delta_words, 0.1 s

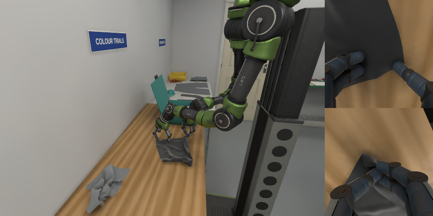R 163 587 956, 0 100 0, 74 0 -67, 0, tips 0 -4 146, 12 5 146, -12 5 147. L -4 617 939, 0 100 0, -95 0 31, 43, tips 0 30 145, 12 -30 146, -12 -30 146. Base. Camera 1494, 0 38 92, 100 0 0

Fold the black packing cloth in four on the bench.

R right 0 tipaway 0 open 1t500523486i500483492m500482491 L down 3 tipaway 0 close 19t500494500i500506500m500507500 B500500500
